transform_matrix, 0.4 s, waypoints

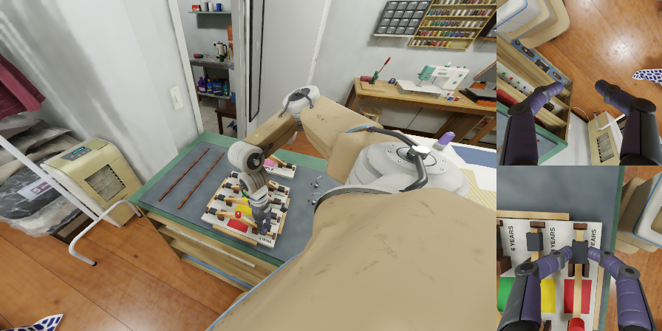R 212 -321 86, -22 -8 -97, -34 94 0, 14, tips 0 -15 145, 0 16 146. L 375 249 228, -1 0 -100, 39 92 0, 41, tips 0 29 146, 0 -29 146. Base. Head -48 43. Camera 72 -62 650, 49 -55 -68, -75 -67 0
right matrix: -0.914 -0.340 -0.222 0.212 -0.329 0.941 -0.085 -0.321 0.238 -0.004 -0.971 0.086; gripper: 0.014; thumb: 0.000 -0.015 0.145; index: 0.000 0.016 0.146
left matrix: -0.919 0.395 -0.005 0.375 0.395 0.919 0.003 0.249 0.006 0.001 -1.000 0.228; gripper: 0.041; thumb: 0.000 0.029 0.146; index: 0.000 -0.029 0.146
base: 0.000 0.000 0.000
head: -0.842 0.749

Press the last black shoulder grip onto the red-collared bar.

right matrix: -0.914 -0.340 -0.221 0.206 -0.329 0.940 -0.086 -0.324 0.237 -0.005 -0.971 0.061; gripper: 0.000; thumb: 0.000 0.010 0.131; index: 0.000 -0.021 0.124
left matrix: -0.919 0.395 -0.007 0.374 0.395 0.919 -0.003 0.250 0.006 -0.005 -1.000 0.228
base: 0.000 0.000 -0.001
